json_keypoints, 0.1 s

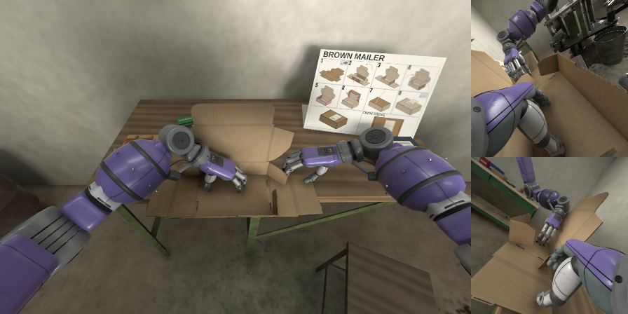R 509 -196 833, 5 33 -94, 12 93 34, 57, tips 15 11 124, 21 83 125, 4 83 125, -13 83 121. L 475 36 817, 1 0 -100, 1 100 0, 82, tips 16 0 125, 21 -94 126, 4 -101 125, -13 -97 121. Base. Head 0 48. Camera 164 -1 1307, 67 0 -74, 0 -100 0
{"right": {"points": [503.5, -236.1, 945.9, 504.6, -232.0, 819.9, 513.8, -159.9, 846.0], "thumb": [15.2, 10.6, 124.2], "index": [21.0, 82.8, 125.1], "middle": [3.6, 82.9, 125.2], "ring": [-12.6, 83.1, 121.4]}, "left": {"points": [473.6, 36.5, 936.6, 475.3, 86.9, 816.4, 474.6, -15.1, 816.9], "thumb": [16.1, -0.5, 124.8], "index": [21.3, -93.5, 125.9], "middle": [3.8, -101.4, 125.0], "ring": [-12.7, -96.7, 121.5]}, "base": [0.0, 0.0, 0.000], "head": [0.000, 0.839]}

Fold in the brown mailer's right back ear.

{"right": {"points": [480.4, -212.0, 944.7, 480.5, -209.6, 818.5, 490.2, -136.6, 844.0], "thumb": [14.8, 10.0, 124.3], "index": [21.3, 83.1, 125.5], "middle": [4.4, 83.4, 125.2], "ring": [-12.6, 83.9, 121.4]}, "left": {"points": [472.6, 40.1, 915.8, 473.2, 84.4, 796.1, 472.5, -2.8, 795.5], "thumb": [15.1, -7.4, 125.8], "index": [21.3, -90.5, 126.2], "middle": [3.7, -99.9, 125.8], "ring": [-12.7, -96.6, 121.4]}, "head": [0.000, 0.837]}
